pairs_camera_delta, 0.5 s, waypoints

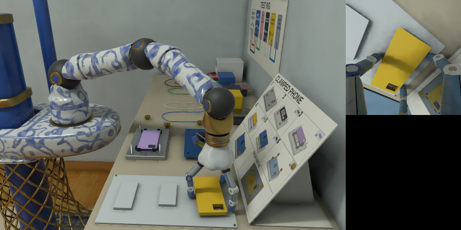R 112 204 763, 2 92 38, 100 -3 1, 110, tips 0 -63 147, 55 32 147, -54 31 147. Base. Camera 505, -1 -92 -38

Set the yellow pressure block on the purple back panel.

position x=+0 y=+0 z=+0 grip=-20 thumb thumb_x=+0 thumb_y=+1 thumb_z=+0 index index_x=-15 index_y=-9 index_z=+0 middle middle_x=+4 middle_y=-3 middle_z=+0 | base forward=+0 left=+0 turn_left=+0.0
